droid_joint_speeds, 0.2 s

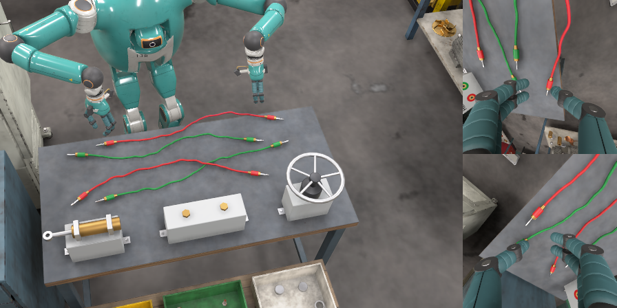R joints 102 87 -76 114 96 -85 13, 463 -310 132, 12 -7 -99, 79 61 6, 34, tips 0 -26 146, 12 25 147, -12 25 147. L joints 76 72 -41 107 75 -92 23, 546 287 132, 35 2 -94, -85 43 -30, 34, tips 0 26 146, 12 -25 146, -12 -25 146. Torso joints 447. Base. Camera 1649 -446 1681, -48 28 -83, 42 90 6

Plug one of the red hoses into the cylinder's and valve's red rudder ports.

[-0.05, -0.03, -0.03, -0.06, -0.04, 0.02, 0.12, 0.73, 0.000, 0.000, 0.000, 0.000, 0.000, 0.000, 0.000, 0.000, 0.000, 0.03, 0.03, -0.07, 0.00, 0.40, -0.55, 0.19, 0.73, 0.000, 0.000, 0.000, 0.000, 0.000, 0.000, 0.000, 0.000, 0.000, 0.000, 0.000, 0.000, 0.00]
